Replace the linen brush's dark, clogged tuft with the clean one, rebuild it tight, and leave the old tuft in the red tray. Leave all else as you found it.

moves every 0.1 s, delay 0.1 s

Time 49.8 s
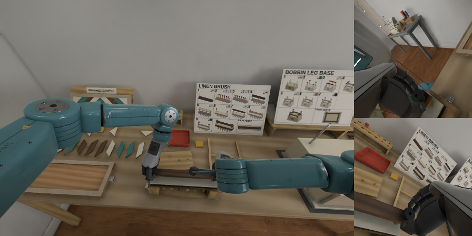C543 R537628313499600500546500589032t516523625i522570626m504570625e600574283 L478628316501600500543500590031t516476625i521430626m504431625e432558307

R500501499 L500500500500502500500
hold
hold
R500500500500498499500t499504500i500497500m500497500 L500501500500498500500t500497500i500503500m500501501
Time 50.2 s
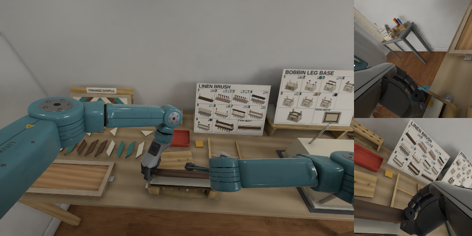C543 R537628313500600500551500586032t516523625i522570626m504570625e597576285 L478628316500600500548500588031t516476625i521430626m504431625e434557307

R500500500500495499500t499507500i500494500m500495500 L500501500500495500500t500494500i500506500m500504501
R500500500500490500500t500507500i500494500m500495500 L500500500500490500500i500506500m500505500
R500500500500483501500t500503500m500498500 L500500500500483500500t499498500i500505500m500506500
R500500500500467500500t501507498i499495498m500499499e528480490 L500500500500467500500t500494498i500505498m500501499e480502497
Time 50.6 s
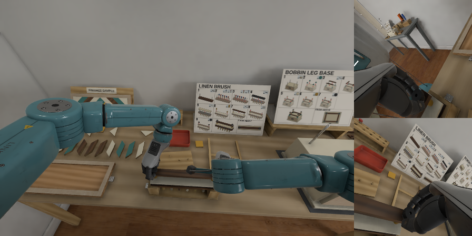C543 R537628313500600500542500591022t515528625i522566626m504565625e598575284 L478628316500600500538500592023t515473625i521434626m504435626e433558307

R500500500499450500500t501514495i499491497m500497498 L500500500500451500500t502487496i499508497m500502498
R500500500499442500500t501519494i499488496m500496498 L499500501500442500500t503481494i499511496m500503498
R500500500500441501500e536467477 L499500500500441500500e451502485
R500500499500445501500i500487496m500496499 L500500500500445499500t504483495i499513496m500504499
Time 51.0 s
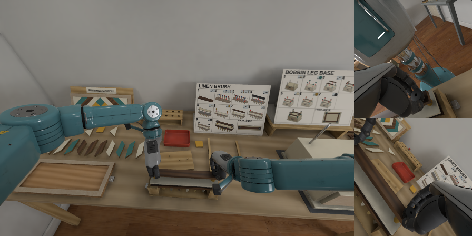C543 R537628313501600500472501596019t515530624i521566625m504563624e612565277 L478628316499600500468500595019t514470624i521435625m504437624e421560305

R500500499499450501500 L500500500500450499500
R500500500499457501500e502467505 L500499500500457499500m500503499e464496483
R500499500500466501500 L500500499500466499500
R500500500500472501500 L500500499500473499500
